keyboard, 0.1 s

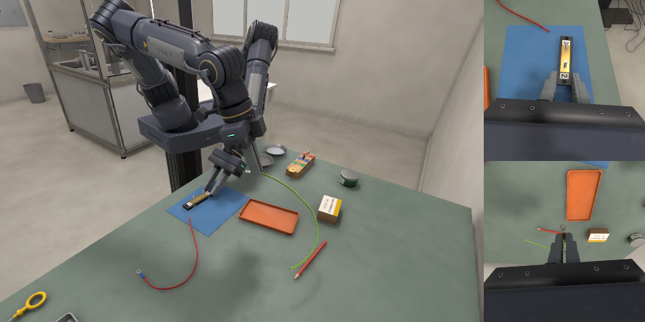R 37 303 475, 33 94 -10, 33 -2 94, 5. L -86 470 616, -50 67 -54, -73 0 68, 24. Camera 489, 1 51 86, 100 -2 0

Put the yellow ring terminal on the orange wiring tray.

R> d15 f15 w3 q3 l1 x5 L> x24
